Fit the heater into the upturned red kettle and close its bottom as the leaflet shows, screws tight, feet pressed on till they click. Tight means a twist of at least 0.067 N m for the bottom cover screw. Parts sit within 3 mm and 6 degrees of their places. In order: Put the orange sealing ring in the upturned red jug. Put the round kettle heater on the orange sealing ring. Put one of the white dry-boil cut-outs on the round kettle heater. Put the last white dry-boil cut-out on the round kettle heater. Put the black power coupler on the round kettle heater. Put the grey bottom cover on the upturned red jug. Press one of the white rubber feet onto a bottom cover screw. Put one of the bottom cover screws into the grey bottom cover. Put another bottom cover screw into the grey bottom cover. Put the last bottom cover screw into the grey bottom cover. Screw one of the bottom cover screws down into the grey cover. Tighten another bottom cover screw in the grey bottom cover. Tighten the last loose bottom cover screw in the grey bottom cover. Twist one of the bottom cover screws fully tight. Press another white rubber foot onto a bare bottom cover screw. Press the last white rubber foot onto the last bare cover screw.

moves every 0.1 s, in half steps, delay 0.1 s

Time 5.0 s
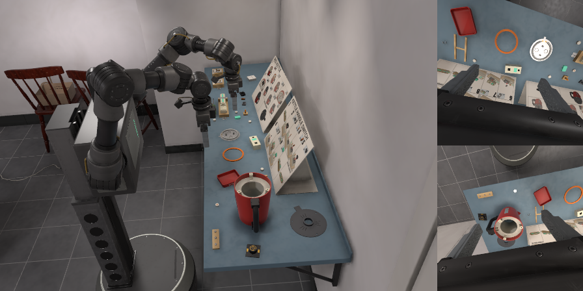C537 R470701533500600500492500600110e411619492 L497727635500600500492500600110e441656661

hold
R500496500 L500496500
R500486500e500486500 L500486500e500486500
R500474500e500472500 L500474500e500472500
R498462499e500460500 L498460499e500462500
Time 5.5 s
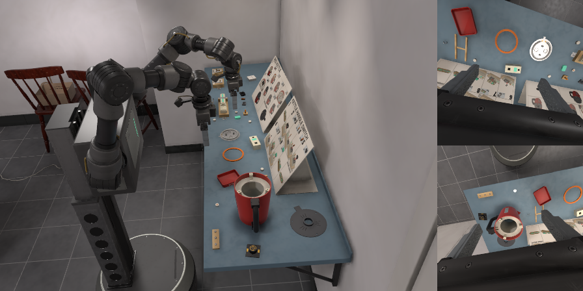C537 R470698533500600500492500600110e411618493 L497725635500600500492500600110e441655661

R498452499e497458501 L497452501e499456497
R500446500e496456499 L500448500e498452496
R500454500e497458501 L500454500e499456497
R500458500e500458500 L500458500e500458500
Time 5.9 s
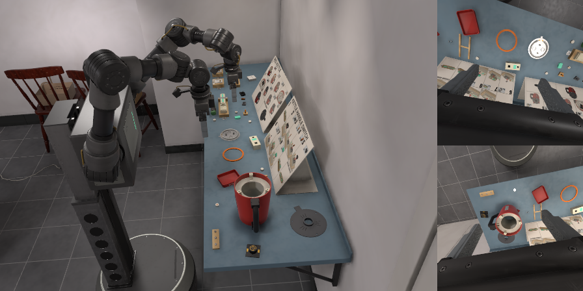C537 R470688533500600500492500600110e410609493 L497715635500600500492500600110e441646660

R500460500e500458500 L500458500e502460501
R500460500e500458500 L500458500e500460500
R500458500e500458500 L500458500e500458500
R498456499e500458500 L498458499e500458500
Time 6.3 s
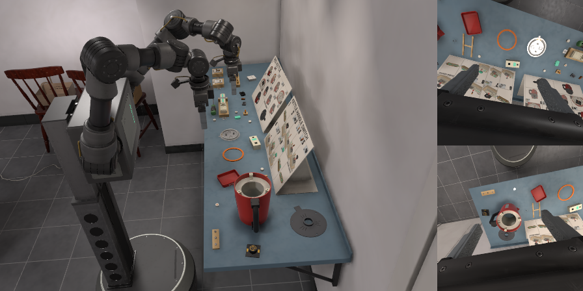C537 R470679533500600500492500600110e410600493 L497706635500600500492500600110e441637660

R498458499e500458500 L498458499e500458500
R500460500e500458500 L500458500e500458500
R500460500e503460499 L500460500e500460500
R500460500e501460498 L500460500e500460500
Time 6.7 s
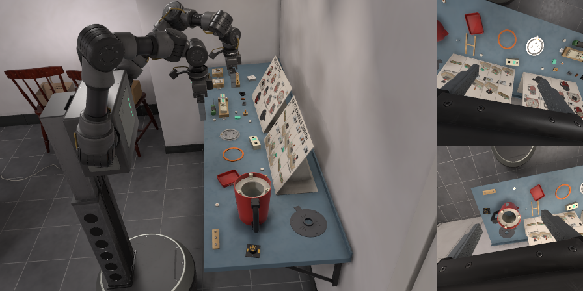C537 R470669533500600500492500600110e410589493 L497696635500600500492500600110e441626660

R500464500e503460499 L500464500e502462501
R500472500e506462499 L500472500e504466505
R500486500e506476499 Le502482504
L500498500
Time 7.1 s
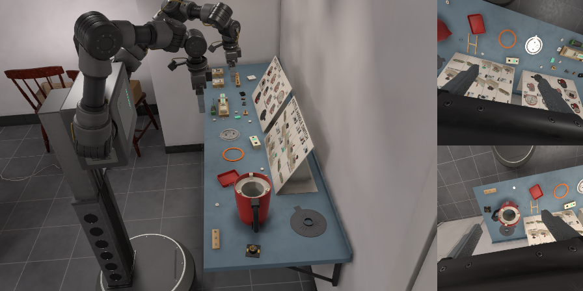C537 R470663533500600500492500600110e411582492 L497690635500600500492500600110e441619661

hold
hold
hold
hold
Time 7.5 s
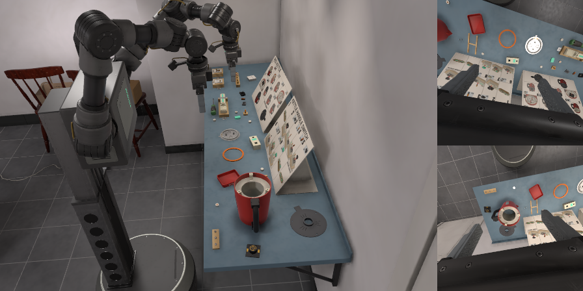C537 R470664533500600500492500600110e411582492 L497690635500600500492500600110e441619661

B500500494
B500500482
R499500497 L501500498 B500500466
L502498494 B500500451
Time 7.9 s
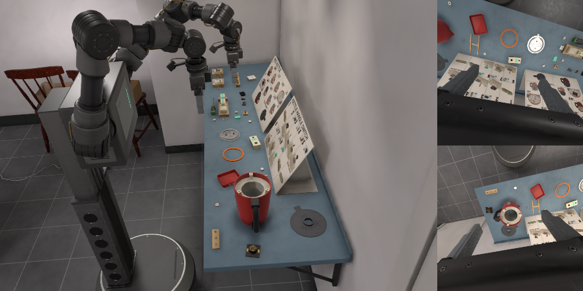C537 R469663530500600500495500600110e409582491 L500690631500600500495500600110e443619659

L501498491 B500500439
B500500432
R498500496 B500500430
L498498499 B500500432
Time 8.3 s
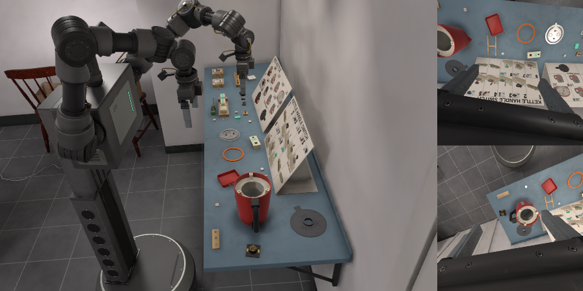C537 R462664509500600500514500599110e397582483 L511690603500600500514500599110e459619643

B500500436
B500500447
L501500503 B500500460
B500500475
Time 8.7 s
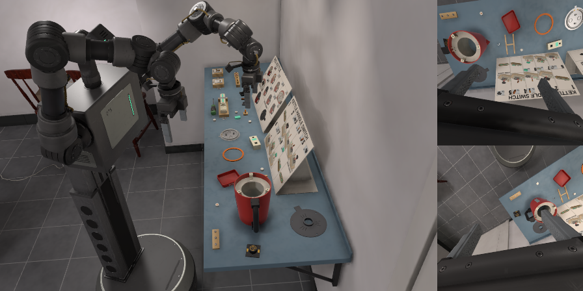C537 R451664491500600500531500595110e382582477 L516690575500600500531500595110e473619622

R502498504 L501500506 B502500491
R503498507 L500500507 B511500500
B525500502
B540500501
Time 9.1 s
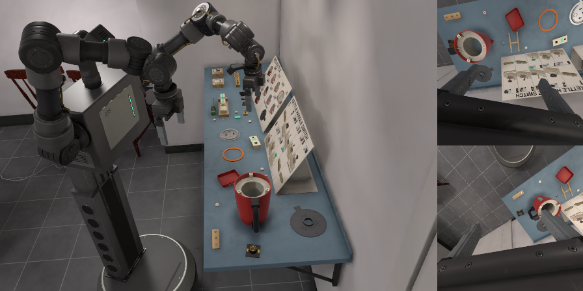C537 R452663488501600500534500594110e384582475 L519689570501600500534500594110e481619616

B550500500
B556500500
B555500500
B548500500
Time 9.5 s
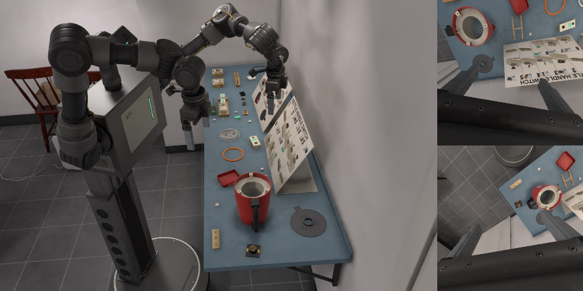C537 R477664479500600500534500594110e405582467 L544691561500600500534500594110e502619608

B538500500
B523500500
B508500503
B501500514
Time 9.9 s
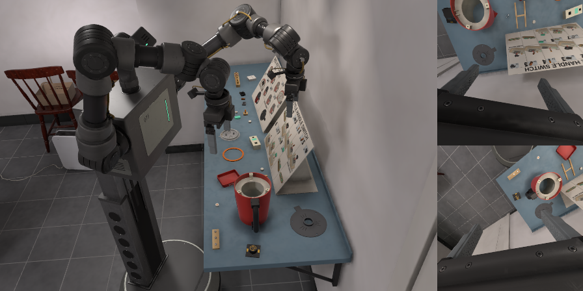C537 R487664476499600500534500594110e415582464 L554691558499600500534500594110e512619605

B499500531
L497498508 B499500548
R507500507 B500500559
B500500563
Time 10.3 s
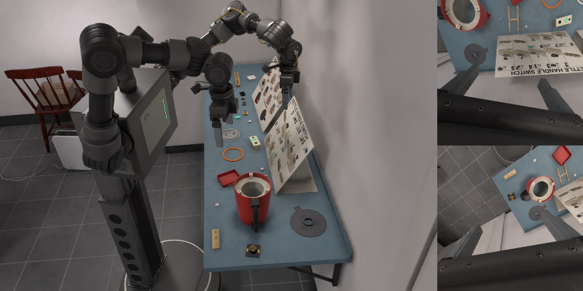C537 R493663488500600500521500598110e426582467 L549690579500600500521500598110e503619620

L502502504 B500500560
B500500552
B500500538
R494500494 L497496493 B500500520
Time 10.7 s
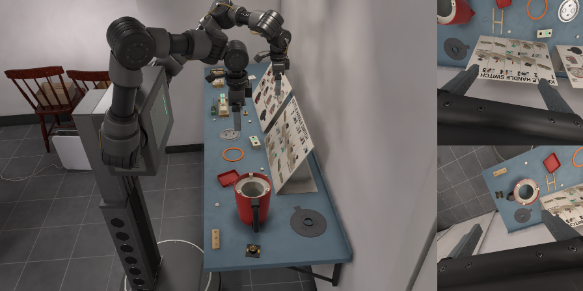C537 R502663504500600500507500600110e436582472 L543690602500600500507500600110e493619634

L503500492
R503502492
hold
hold
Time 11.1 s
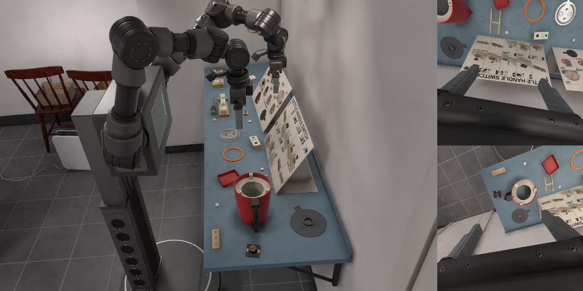C537 R502664505500600500505500600110e438582473 L542690604500600500505500600110e490619637

hold
hold
hold
hold
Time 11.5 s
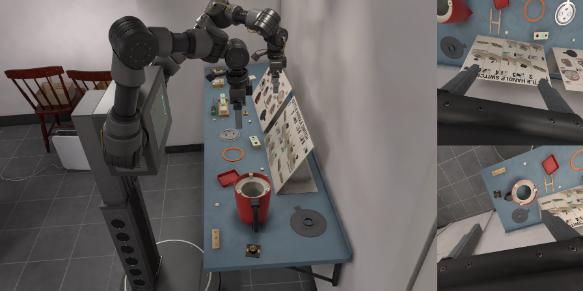C537 R502663506500600500505500600110e438582473 L542690604500600500505500600110e490619636

L500504500
L486526510500504500500e492500523
L470552523500508500460e485504545
L458572535500510500460e485518562
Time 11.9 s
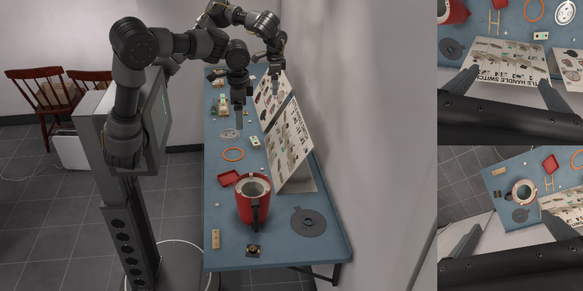C537 R502664505500600500505500600110e438582473 L539696606500600500508500600110e488620641

L453580538500512500460e488532569
L451584537500512500460e491542568
L455584535500512500460e492544562
L454586534500512500460e492546559
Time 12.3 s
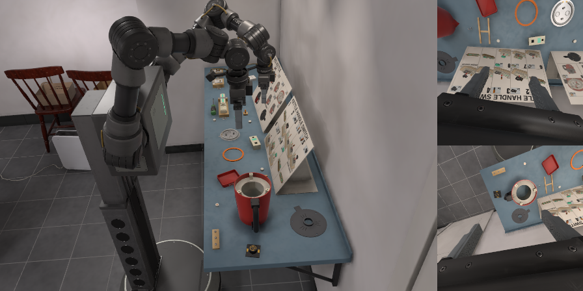C537 R502663506500600500505500600110e438582473 L530712613500600501515499599070e487625652

L452584536499510502466e491546554
L452584536499510502500e490546548
L454584537500508500500
L451586537e490566551
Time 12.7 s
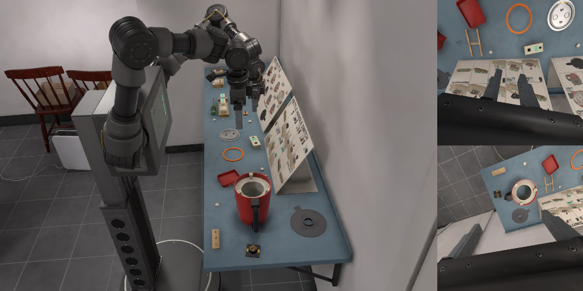C537 R502664506500600500505500600110e438582473 L519732622500600500523500597031e484638666

L452584536500502500500e487574552
L454584537e485566545
L454584537500498500500e481570543
L452584536500494500500e476576547
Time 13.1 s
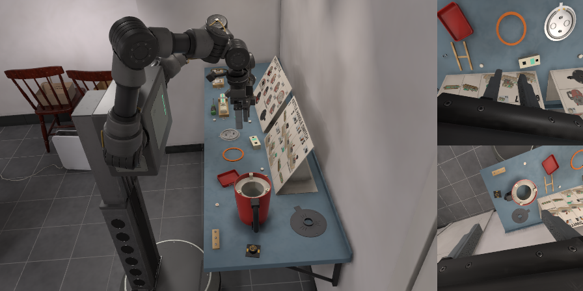C537 R502664506500600500505500600110e438582473 L509751630500600500524500597031e481653676

L452584536500490500500
L452586536500486500500e469570539
L452586536500482500500e467570536
Re497504501 L454584537500480500500
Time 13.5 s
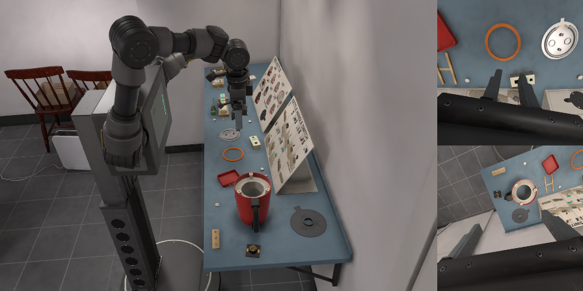C537 R502664506500600500505500600110e439581473 L499769637499600500514500599031e475669684

L460582531499480497500
L472570520e476554515
L490550508500496500500e492536504
L496528502e499522497
